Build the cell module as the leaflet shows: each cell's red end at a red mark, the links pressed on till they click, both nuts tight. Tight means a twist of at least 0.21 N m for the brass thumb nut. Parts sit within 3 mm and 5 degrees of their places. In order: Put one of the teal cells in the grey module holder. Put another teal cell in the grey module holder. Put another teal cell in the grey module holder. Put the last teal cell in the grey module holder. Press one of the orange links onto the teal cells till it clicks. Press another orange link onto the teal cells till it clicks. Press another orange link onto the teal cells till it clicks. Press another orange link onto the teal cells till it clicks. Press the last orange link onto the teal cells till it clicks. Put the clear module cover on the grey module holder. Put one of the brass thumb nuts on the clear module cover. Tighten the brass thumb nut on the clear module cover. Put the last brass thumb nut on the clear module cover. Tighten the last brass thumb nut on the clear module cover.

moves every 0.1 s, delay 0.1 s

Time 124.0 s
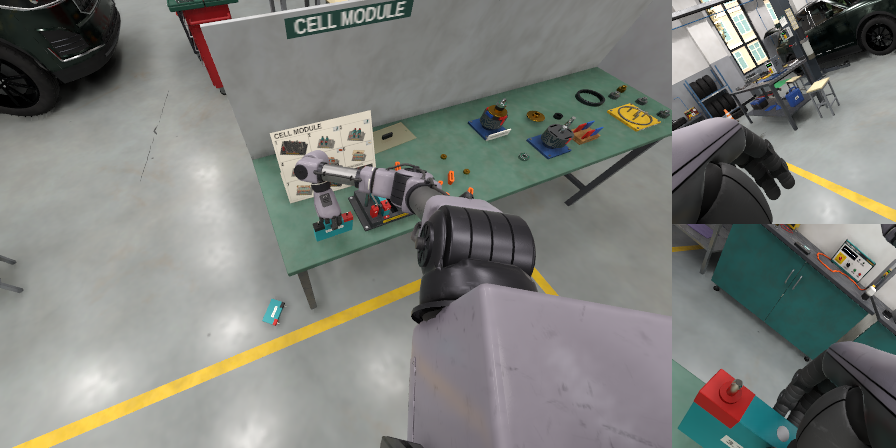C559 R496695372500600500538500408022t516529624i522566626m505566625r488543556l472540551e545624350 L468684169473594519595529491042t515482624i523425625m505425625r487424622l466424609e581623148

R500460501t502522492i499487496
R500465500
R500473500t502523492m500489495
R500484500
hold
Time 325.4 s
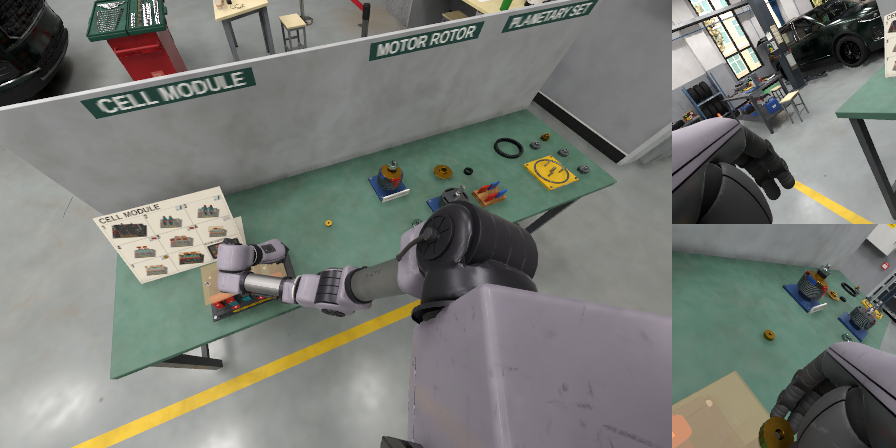C559 R445710341499600500582501557021t514528624i522565626m505563625r488543556l472540551e499647292 L468684170473594519595529491042t515482624i523425625m505425625r487424622l466424609e581623148

R500501501499511499500t500499500
R500500500500469499500i500501500m500501500
R502501498500447500500t501500500i500501500
R501500500500443500500t501497500i500503500m500503500
R500500501500442500500t501493500i501506500m500507500r500499503l500499502
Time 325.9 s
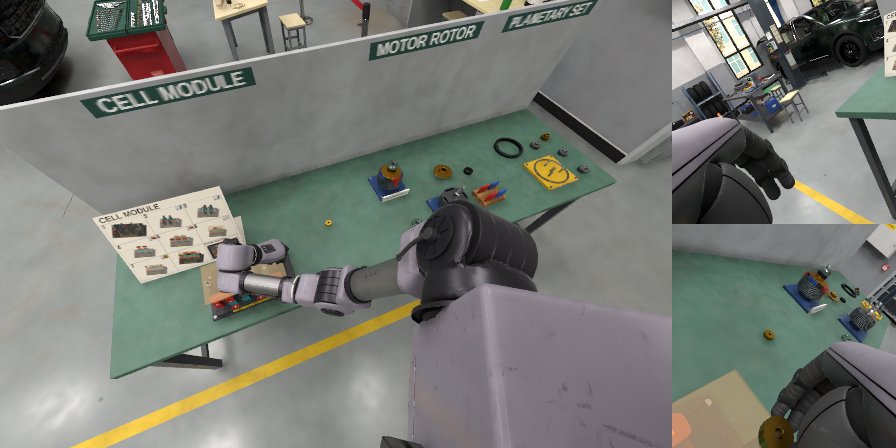C559 R445710341500600499568501573026t514526625i522568626m505565625r488543556l472540551e499647292 L468684169473594519595529491042t515482624i523425625m505425625r487424622l466424609e581623148

R500499501500442501500t501492499i501507499m500509500r500499505l500499504
R501500500500442501500t500496500i500504500m500506500r500499505l500499504
R501499501501442501500i500501500r500499505l500499505
R500499501501443502500r500499504l500499504
R500499501500443502500r500499504l500499504
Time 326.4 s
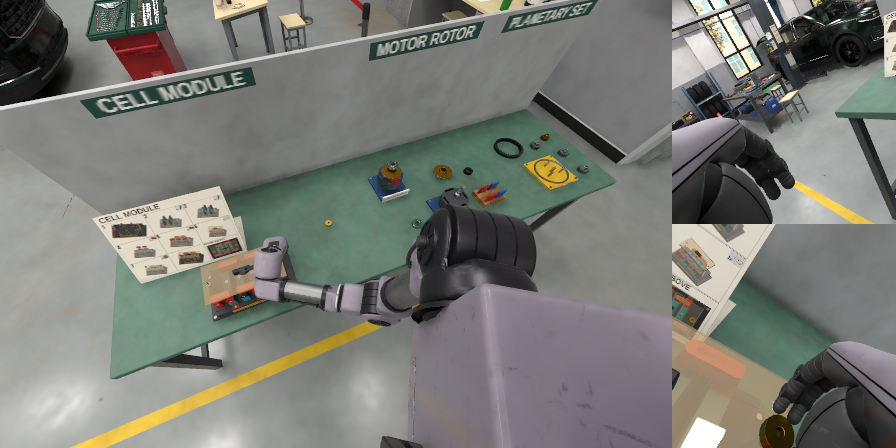C559 R445710341501600499471501596040t515519625i523574626m505574625r489541563l473539556e526656288 L468684169473594519595529491042t515482624i523425625m505425625r487424622l466424609e581623148

R500499501500443501500
R499499501500443501500
R499499501499442501500
R500499501499441501500
R500498501499442501500
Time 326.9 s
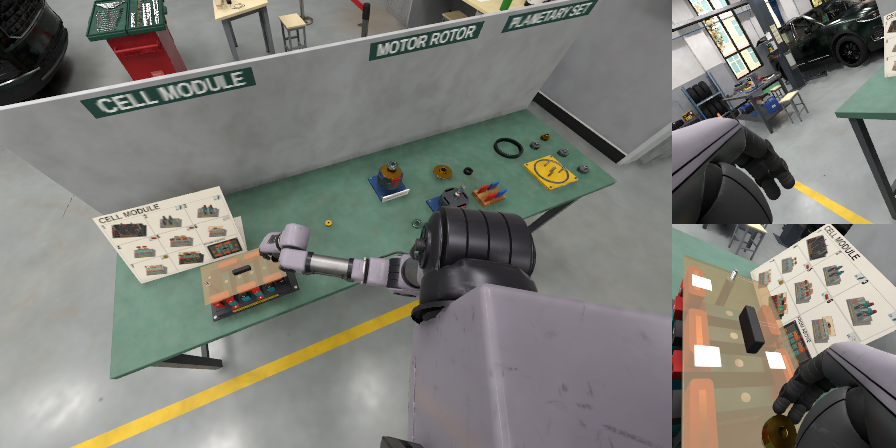C559 R445710341502600500403501525040t515519625i523574626m505574625r489541566l473538559e543654305 L468684169473594519595529491042t515482624i523425625m505425625r487424622l466424609e581623148

R499498500499442501500
R498498500498443501500
R498498501498443501500
R499498501498443501500
R499498501498442500500t500503500i500497500m500498500
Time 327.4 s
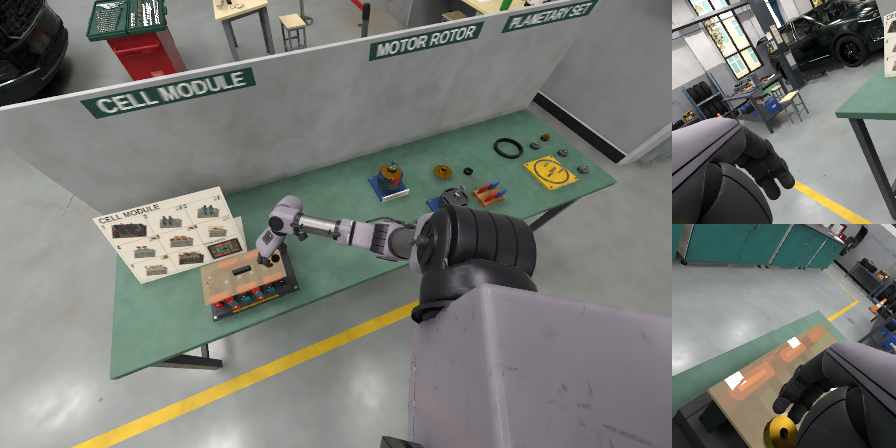C559 R445710341500600501429501429040t515519625i523574626m505574625r489541566l473538559e533646325 L468684170473594519595529491042t515482624i523425625m505425625r487424622l466424609e581623148

R498498500499442500500t500506500i499494500m500495500
R498497499499446500500t500509500i499494500m500492500
R499497499499466499500t500505500i499493500m500495500
R500498500500486499500t500505500i499494500m500495500
R501500500500497499500t500503499i500498499m500499500
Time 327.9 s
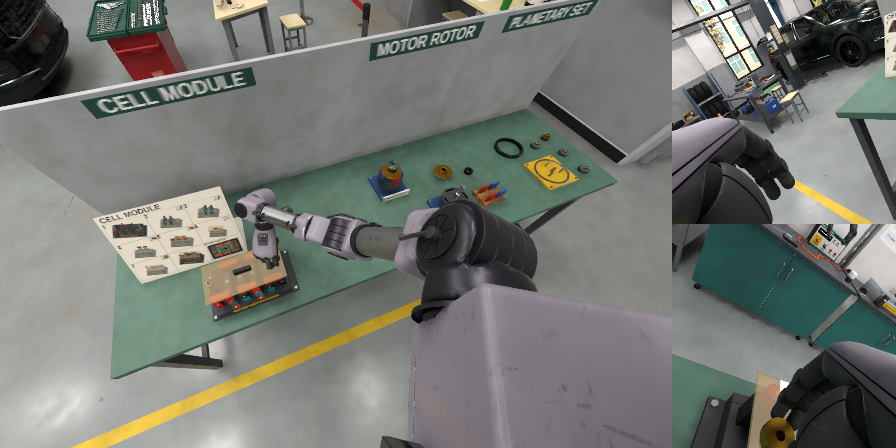C559 R445710341499600500504500400026t515526625i522566626m505567625r489541566l473538559e504638323 L468684170473594519595529491042t515482624i523425625m505425625r487424622l466424609e581623148

Rt501512497i500494498m500496498r500500498l500500499
Rt502520494i499492497m500493497r500500497l500500497
R500499500500504500500t502519494m500493497
R499499500500523500500t502519494i499491497m500492497r500500497
R500500500500544500500t502520494i499490497m500491497r500500497l500500498
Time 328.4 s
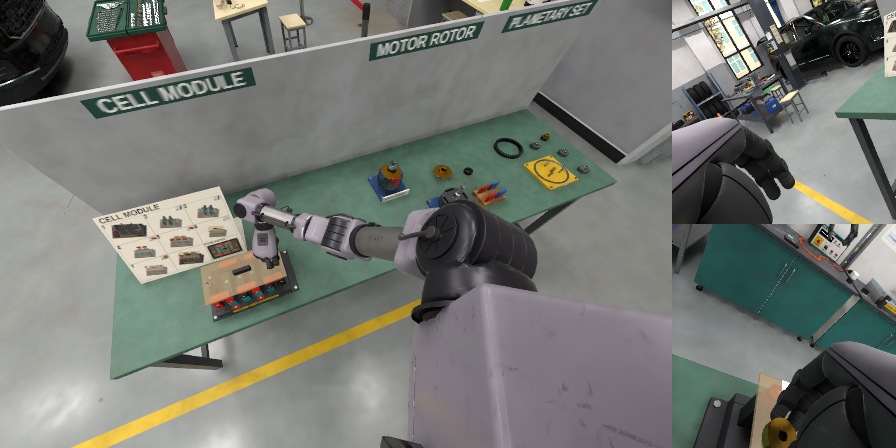C559 R445710342500600500499500400021t515529624i522565625m505565625r489541563l473538557e503638323 L468684170473594519595529491042t515482624i523425625m505425625r487424622l466424609e581623148

R500500500500554500500t502519494l500500498
R500499500500557500500t503521493i499489497m500490496r500500497l500500498
R500500500500557501500t503523492i499488496m500489495l500501498
R500500500500557501500m500489496r500501497l500501498
R500500500500557501500l500501498
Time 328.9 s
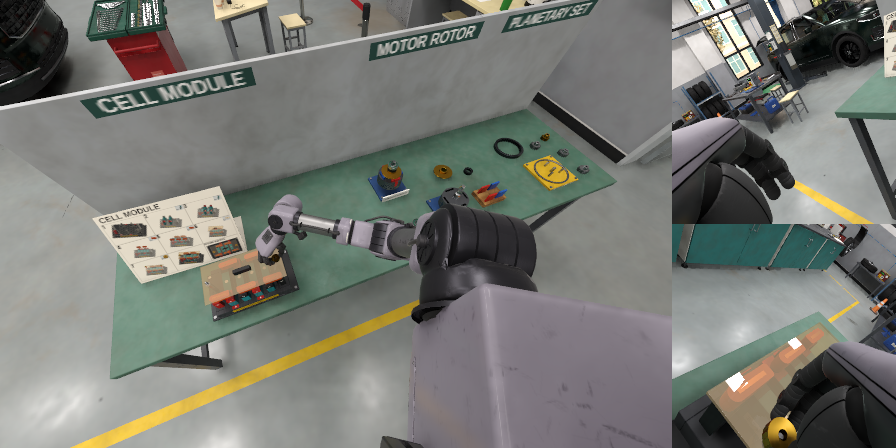C559 R445710341501600500416501446021t515529624i522565625m505565624r488541559l473538554e533645325 L468684170473594519595529491042t515482624i523425625m505425625r487424622l466424609e581623148

R500500501501557501500t503522492r500501498l500501498
R500500501501558501500t503521493i499489497r500501499
R500500501501557500500
R500500501502557499500t502520493m500490496r500501499l500501499
R500500501502556499500t502519494
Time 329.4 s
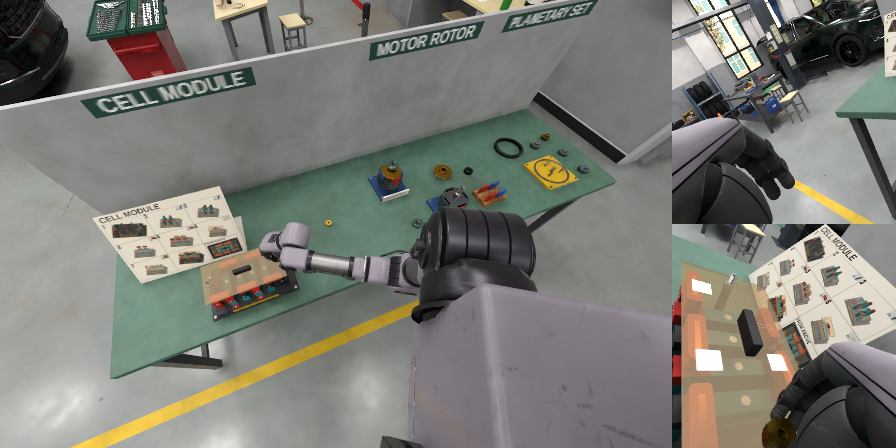C559 R445710341500600498410501544021t515530624i522565625m505566625r488542556l472540551e543654306 L468684169473594519595529491042t515482624i523425625m505425625r487424622l466424609e581623148

R501500501502558499500i499489497
R501500501501557499500t501518494i499490497m500491497
R501500501501557499500
R501500501501557499500t500517495
R502500501500557499500
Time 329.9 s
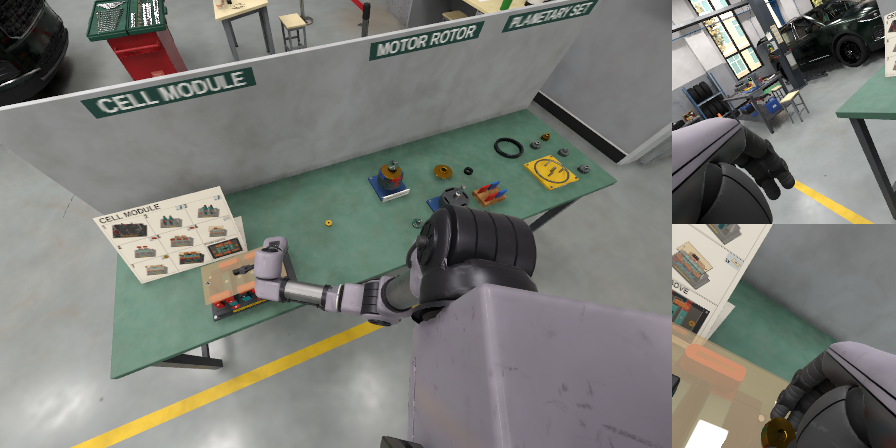C559 R445710341499600499492501600021t516529624i522565625m505565625r488543555l472540551e526656289 L468684169473594519595529491042t515482624i523425625m505425625r487424622l466424609e581623148

R502500501500558499500
R502500500500557498500
R502500500499556498500t500514496i500494498m500494498
R502500499499557499500t500505499i500498500m500498500
R502500499500549499500t501500500i500501500m500501500
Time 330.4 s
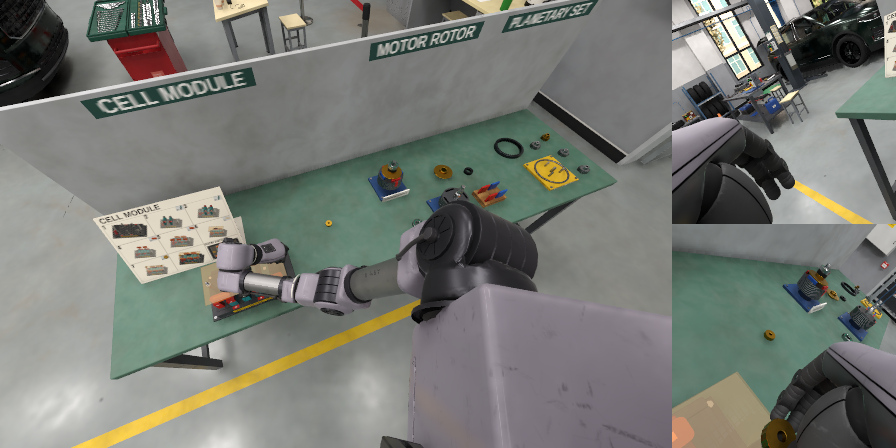C559 R444710342499600499582501557022t515528624i522564625m505565625r488543555l472540551e499647293 L468684170473594519595529491042t515482624i523425625m505425625r487424622l466424609e581623148

R501500499500511499500t501500500
R501501499499469500500t500500499i500501500m500501500
R502502498499448500500t500499500i500501500m500501500
R501501499501442500500t499498500i500503500m500503500
R500499500501441501500t499494500i501508500m500507500r500499503l500499502
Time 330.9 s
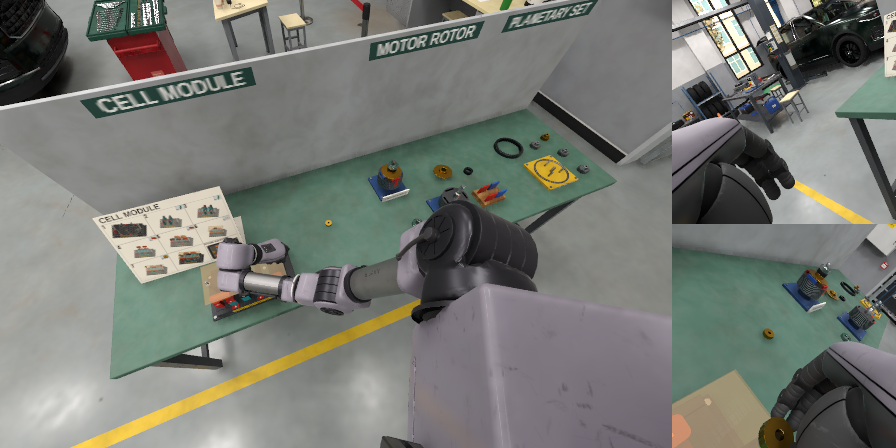C559 R445710341500600498569501572027t516525624i522567625m505567625r488543555l472540551e499646293 L468684169473594519595529491042t515482624i523425625m505425625r487424622l466424609e581623148

R500499500501441501500t499494500i501509500r500499505l501498505
R500499501501441501500i501505500r500499506l501498506
R500499501501442501500m500502500r500499506l500498505
R500498501501443502500i500499500r500499505l500499504
R499498500500441502500r500499504
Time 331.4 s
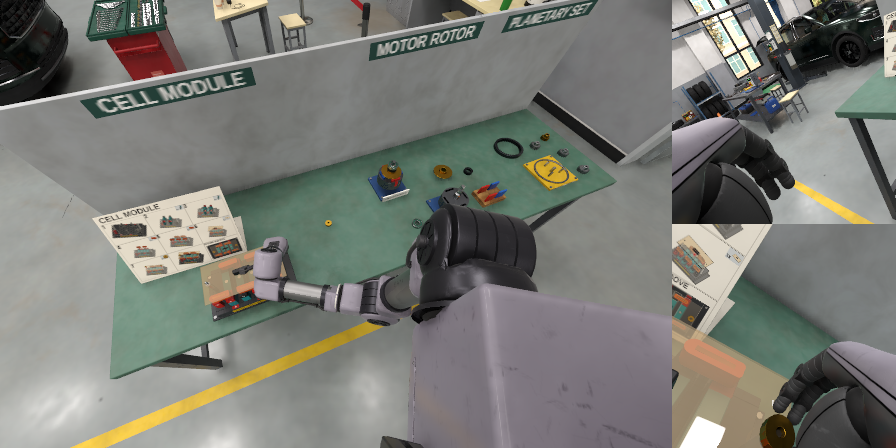C559 R445711341501600499472502596040t515519624i523575625m505574625r489541563l473538557e525656289 L468684169473594519595529491042t515482624i523425625m505425625r487424622l466424609e581623148

R500498500500443502500
R499497501500442502500l500500501
R500497501500442502500
R499497501500442502500
R499498501500442502500
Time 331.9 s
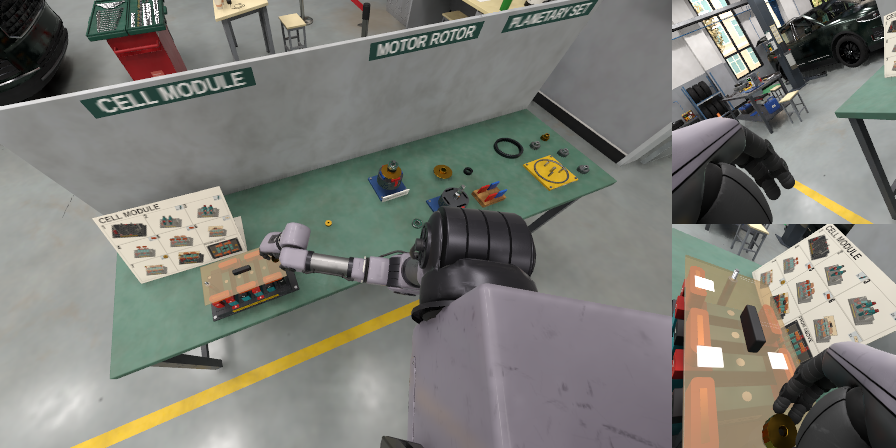C559 R445711341502600500403502524040t515519624i523574625m505574625r489540566l473537560e543654305 L468684170473594519595529491042t515482624i523425625m505425625r487424622l466424609e581623148

R499497500500442502500
R499497501499442502500
R498497501499442501500
R498497501499442501500
R498498500499441501500t500502500i500498500m500499500
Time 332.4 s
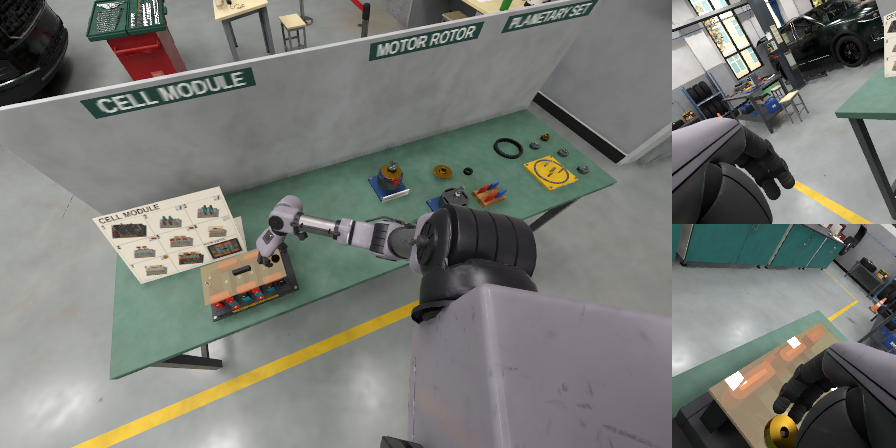C559 R445711341501600501430501429040t515519624i523574625m505574625r489540566l473537560e533646325 L468684170473594519595529491042t515482624i523425625m505425625r487424622l466424609e581623148

R498498500499443501500t500506500i500495500m500495500
R498498499500447501500t500509500i499492500m500492500
R499498499500465500500t500505500i500495500m500495500
R500499499500486499500t500504500i500495500m500495500
Rt500503499i500499500m500499500
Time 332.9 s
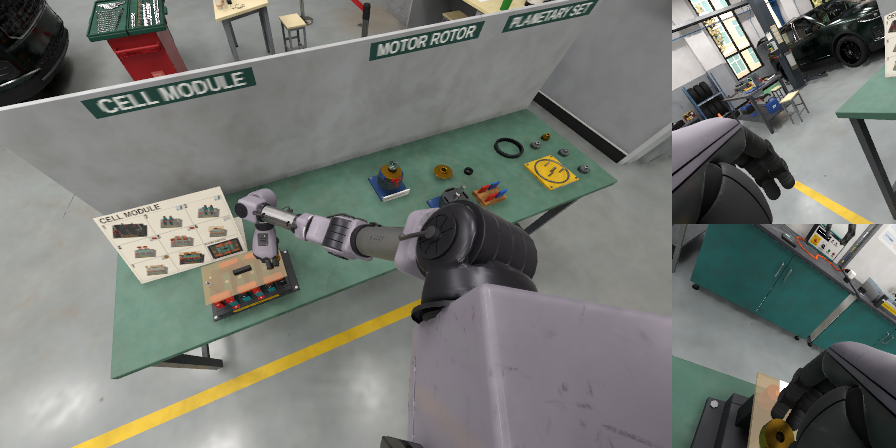C559 R445710341499600499504499400027t515525625i522567625m505567625r489540566l473537560e504638323 L468684170473594519595529491042t515482624i523425625m505425625r487424622l466424609e581623148

Rt501512497i500495499m500495499r500500498l500500498
R499500500501503500500t503523493i499490497m500491496r500500497
R499500501501523500500t504530489i499486495m500487494l500500497
R500501500500544500500i499486495r500500497
R501500500500555501500i499484495m500488496r500500497l500500498
